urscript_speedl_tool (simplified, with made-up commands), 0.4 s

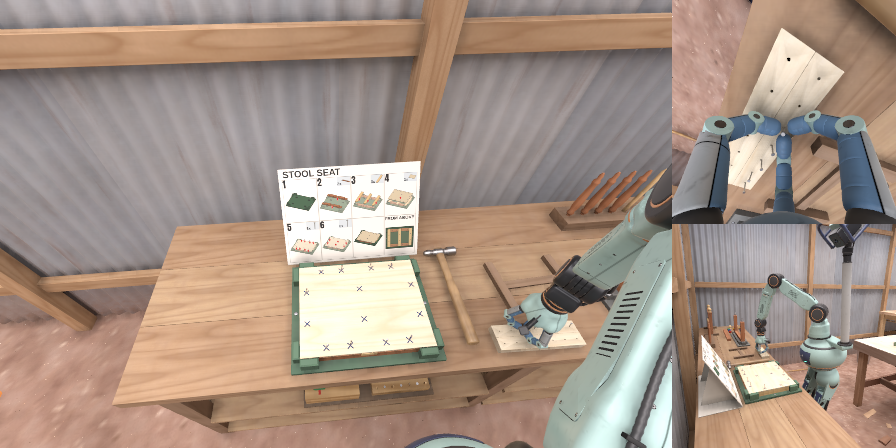R 494 761 309, 0 100 0, -6 0 100, 10, tips 0 -13 133, 12 6 133, -12 7 133. Base. Head -5 48. Camera 1564, 0 74 67, 100 0 0

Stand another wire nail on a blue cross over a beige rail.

speedl(in_tool([0.000, 0.000, 0.000, 0.00, 0.00, 0.00]), a=5)
rq_move(255)
set_thumb([0.000, 0.015, 0.000])
set_index([-0.011, -0.006, 0.000])
set_middle([0.014, -0.008, 0.001])
set_base([0.000, 0.000, 0.000])
set_head([0.00, 0.00])
